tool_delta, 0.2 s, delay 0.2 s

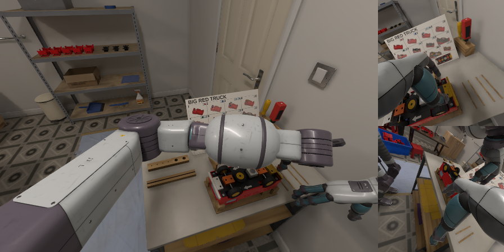R 458 547 203, 0 100 0, -93 0 36, 119, tips 18 -19 150, 31 140 150, 6 143 153. L 334 498 374, 22 97 5, 29 -2 -96, 42, tips 20 -15 153, 22 -100 155, 9 -54 92. Base. Camera 665, 0 66 76, 100 0 0

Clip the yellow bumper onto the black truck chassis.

R500500500t500500501i500502500 L474518451500484501498t501499500i500501500m500501500 B500500500
